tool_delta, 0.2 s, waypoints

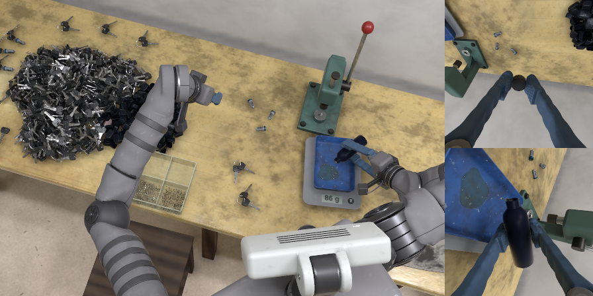R 405 1455 684, -49 54 69, -39 -84 38, 28. L 6 1290 759, 34 86 38, -87 13 48, 21. Camera 2303, 3 90 43, 100 -3 0

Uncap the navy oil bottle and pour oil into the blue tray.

R500500500500500500472 L500500500500500500479
